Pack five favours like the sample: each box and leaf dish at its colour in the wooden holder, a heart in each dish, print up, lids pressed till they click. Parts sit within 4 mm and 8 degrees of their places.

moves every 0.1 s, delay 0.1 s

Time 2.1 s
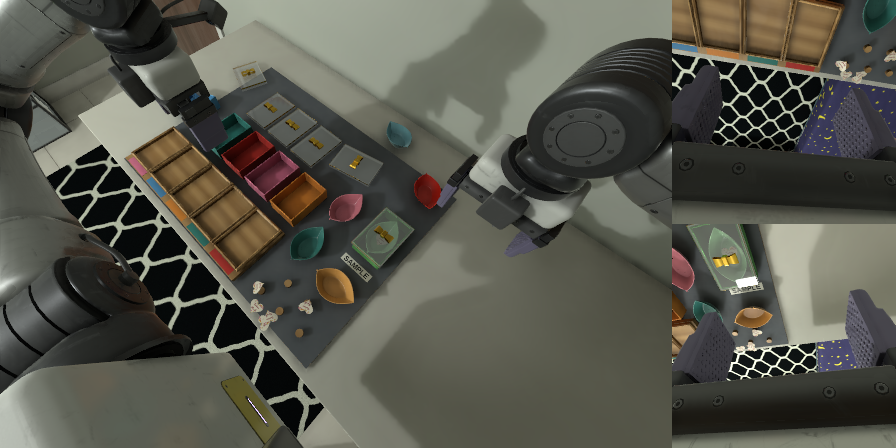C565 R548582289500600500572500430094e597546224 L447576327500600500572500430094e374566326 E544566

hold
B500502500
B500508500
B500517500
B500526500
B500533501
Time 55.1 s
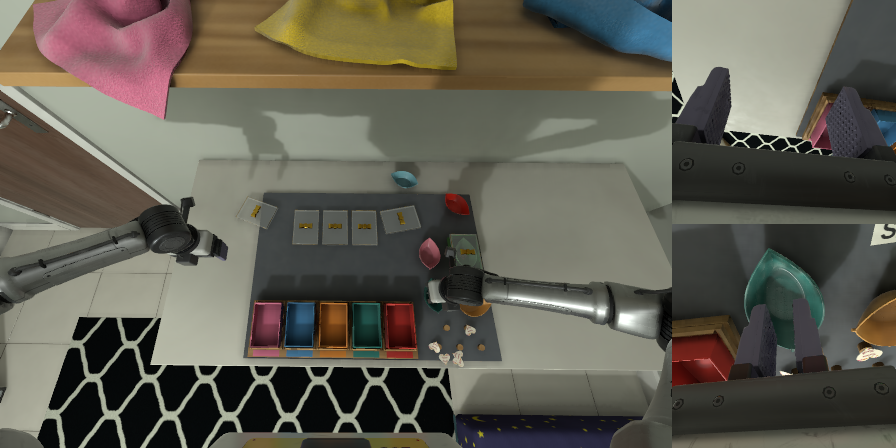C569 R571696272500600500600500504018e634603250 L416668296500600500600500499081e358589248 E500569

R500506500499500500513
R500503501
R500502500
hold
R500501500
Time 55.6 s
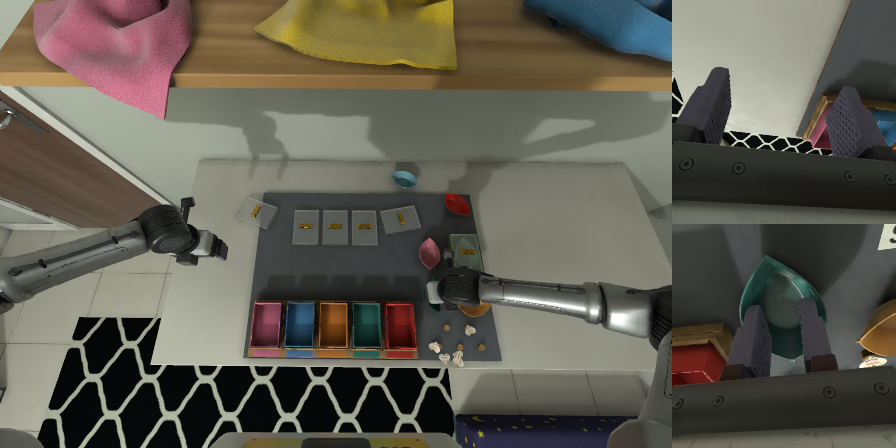C569 R572699271500600500600500504029e633604250 L416668296500600500600500499081e358589248 E500569

hold
R500499500
R498491499
R494480498
R484471494500501500500
R473467489
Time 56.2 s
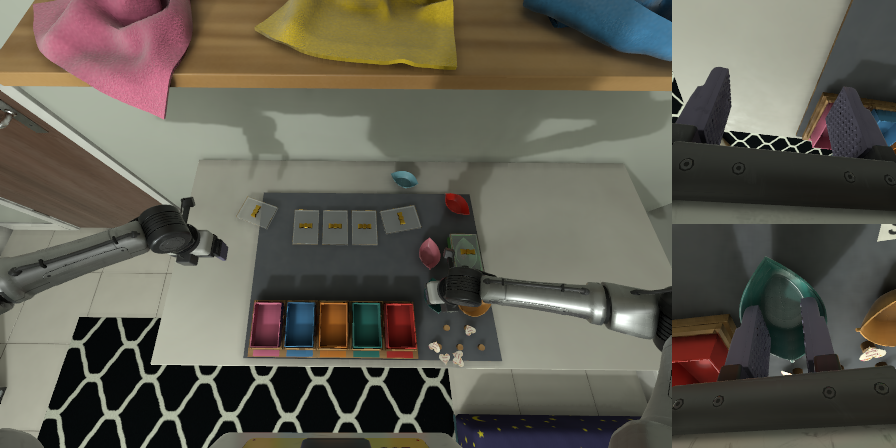C569 R570693271500600500600500503029e634601250 L416668296500600500600500499081e358589248 E500569

R463470485500501500500e490503514
R458475483500501500500e483510520
R454480482500501500500e476517523
R453485481500501500500e470522524
R452491481500501501500e463526524
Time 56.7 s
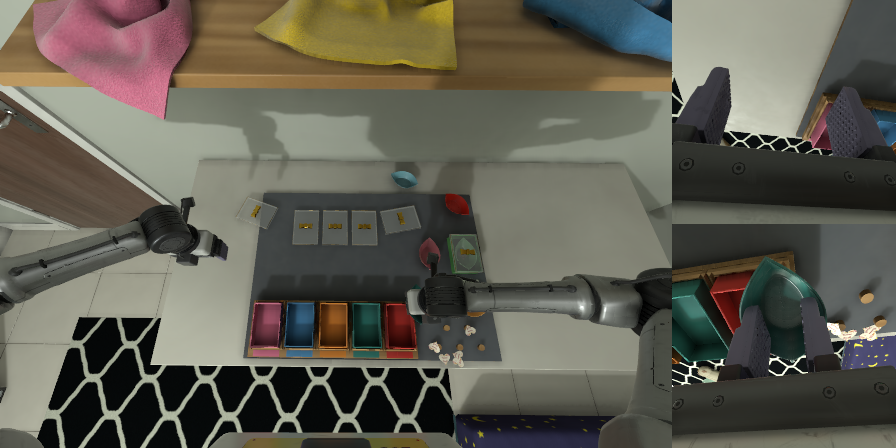C569 R551680263500600500600500501029e627606258 L416668296500600500600500499081e358589248 E500569

R452497481500501500500e458530522
R453505480500502500500e455533516
R456513482e456532510
R469520487e468525503
R483522493e482516498
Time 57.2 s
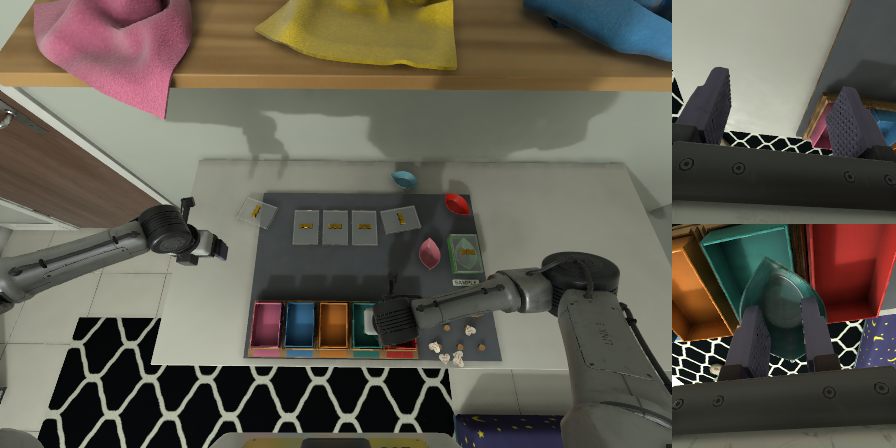C569 R523681252500600500600500499029e601624268 L416668296499600500600501499081e359589248 E500569

R494514497
hold
hold
hold
R501510501
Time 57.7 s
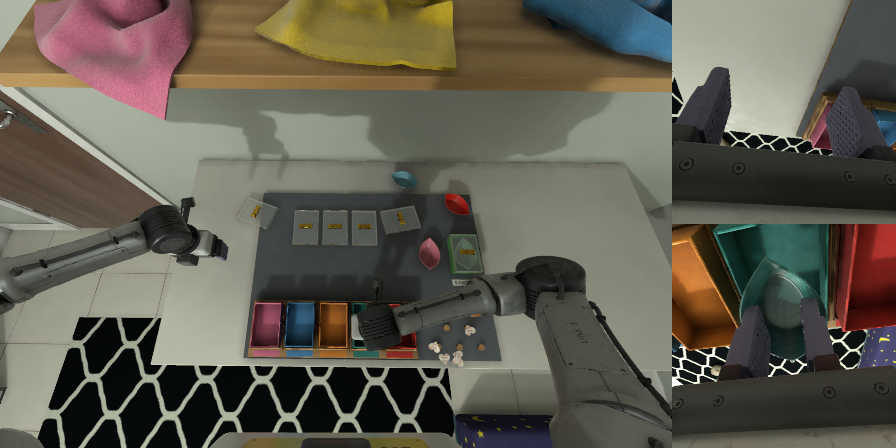C569 R520686251500600500600500499029e599627267 L416668296500600500600500499081e358589248 E500569

R501520501
R501520500
R500514500
R500509500500501500500
R500506500
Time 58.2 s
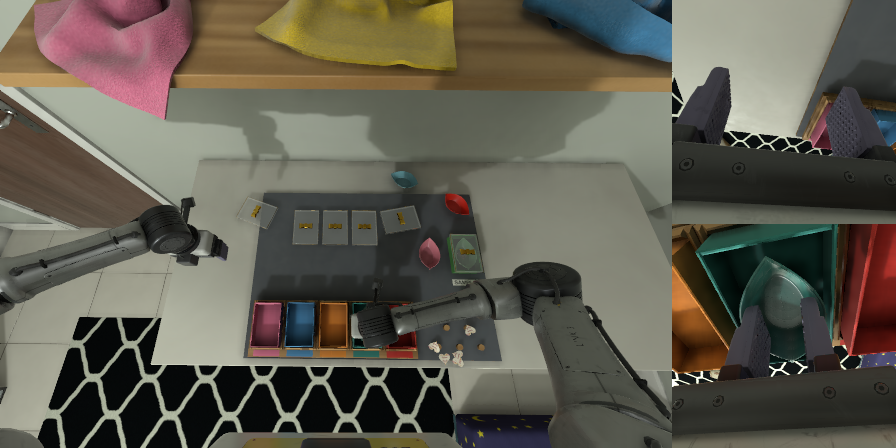C569 R521695251500600500600500498029e599629264 L416668296500600500600500499081e358589248 E500569

hold
hold
R500500500500500500490
R500500500500500500490
R500500500500500500490
hold
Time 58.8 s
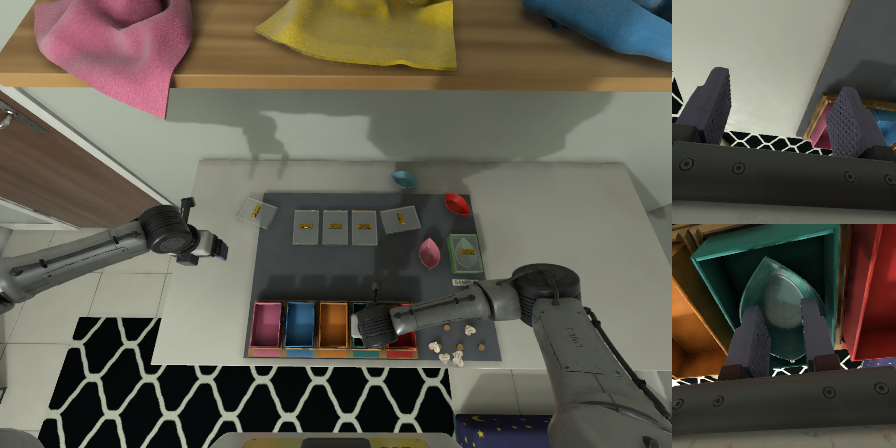C569 R521695251500600500600500498029e599630264 L416668296500600500600500499081e358589248 E500569

hold
hold
R500498500
R501488501
R504479504e506489508
